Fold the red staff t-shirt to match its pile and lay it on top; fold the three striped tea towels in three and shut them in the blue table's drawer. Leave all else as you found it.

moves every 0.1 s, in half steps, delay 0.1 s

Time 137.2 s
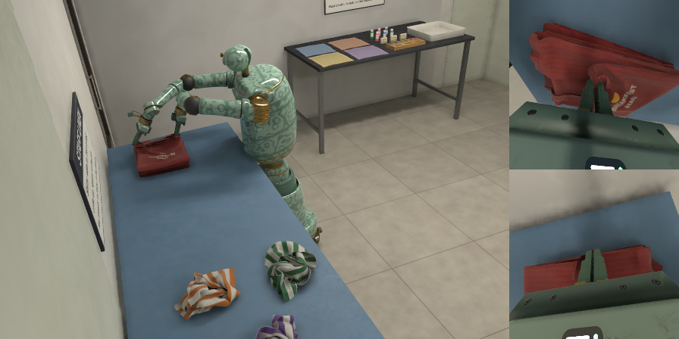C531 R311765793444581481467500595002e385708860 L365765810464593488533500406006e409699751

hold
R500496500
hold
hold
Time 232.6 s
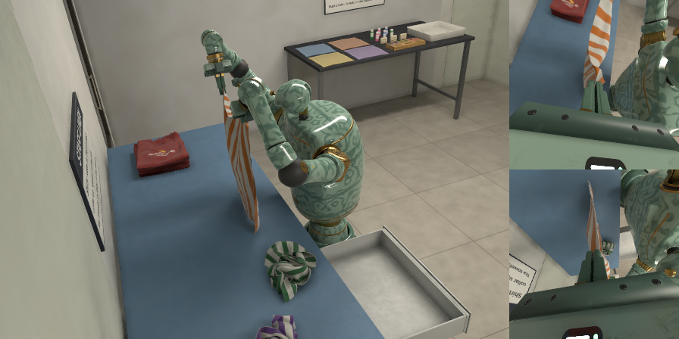C531 R454664687512593464594500533002e467661756 L477665621478574563595500532002e515680550

hold
B499496500
B496487500
B492476500
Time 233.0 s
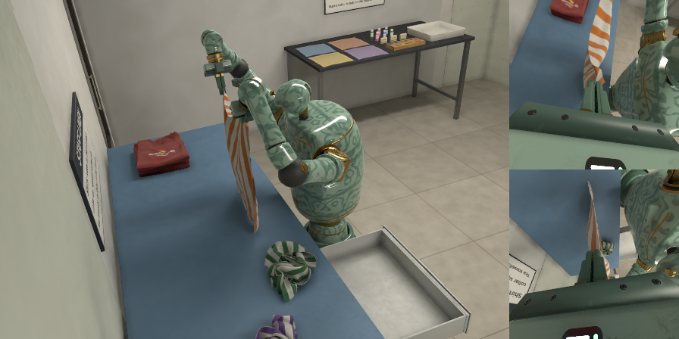C531 R454664687512593465594500533002e467661757 L477665621478574564595500532002e515680550

B489466500
B487461499
B486459499
B487463500
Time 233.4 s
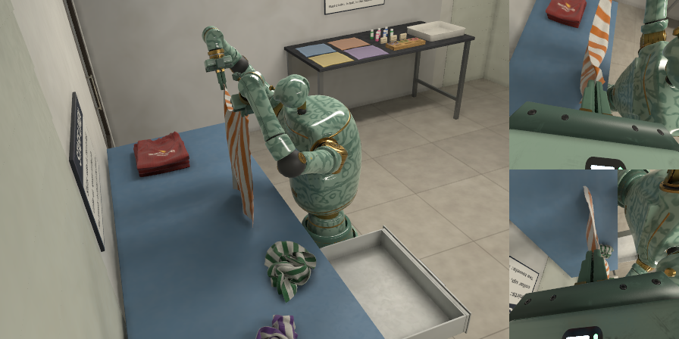C531 R454664706512593464594500533002e467661775 L476665640479574563595500532002e515680568

B490469500
B494480500
B497491500
L500500494
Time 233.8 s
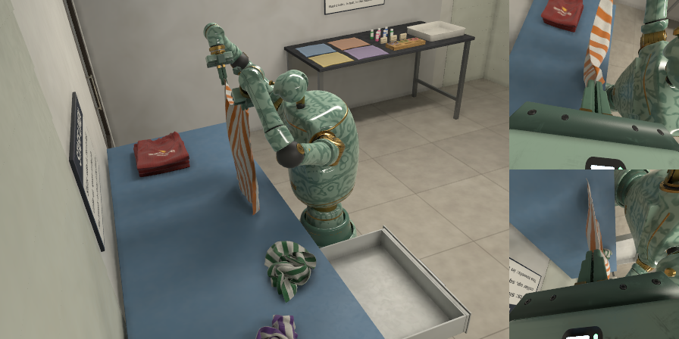C531 R454664716512592464594500533002e467661784 L476664650479575563595500532002e515680578

hold
hold
hold
hold
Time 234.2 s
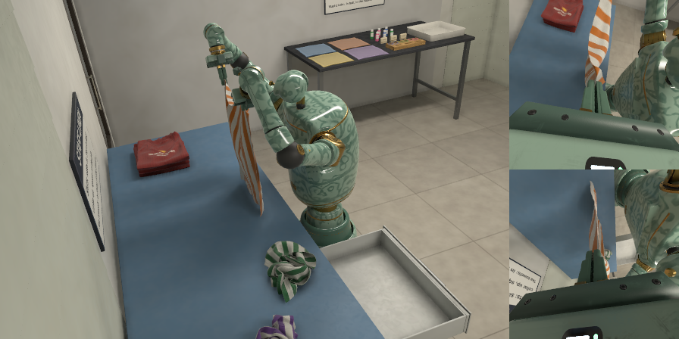C531 R454664715512593464594500533002e467661785 L476664649479574563595500532002e515680578

R527498498496500498500 L529498496
R553498496493500498500 L556496491
R567496497492500497500 L569496490
R568496499490500495500 L570496492
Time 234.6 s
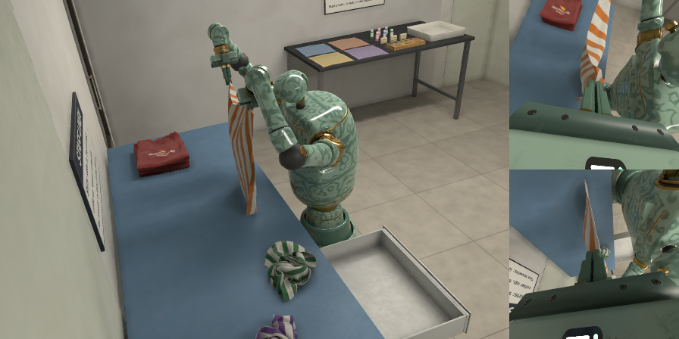C531 R461664715513591461594501533002e467662787 L483664648478574563595500532002e517680576

R564498497490500495500e489520512 L564498492
R562498498490500495500 L564496492
R562498498492500497500 L566496490
R561498500492500497500 L564498492
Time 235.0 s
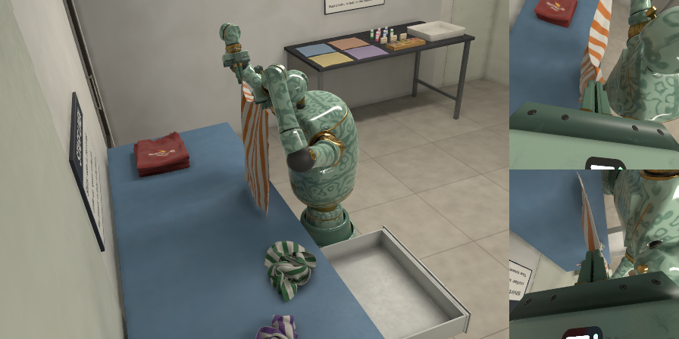C531 R474664714515588455595500532002e466665790 L497664646478574563595500532002e523681572

R540502500 L541504496499500498500
R514508501 L514508498
R500510500 L498510501
R496512498 L494512500
